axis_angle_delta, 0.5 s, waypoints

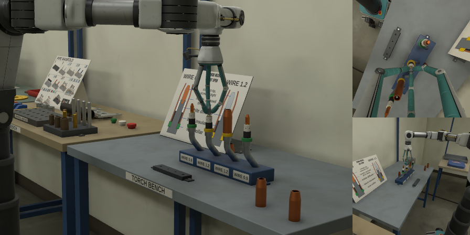R 571 -354 196, 0 0 -100, 98 -20 0, 10, tips 0 -12 199, 9 6 199, -10 6 199. Base. Camera -818 -1569 482, 70 69 -17, 70 -71 1

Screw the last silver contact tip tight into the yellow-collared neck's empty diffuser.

position: 0.0 0.0 0.0; rotation: 0.00 0.01 1.00 3.2; gripper: 0.4; thumb: 0.0 1.7 -0.6; index: -2.0 -1.2 -0.9; middle: 2.0 -1.2 -0.9
base: 0.0 0.0 0.0
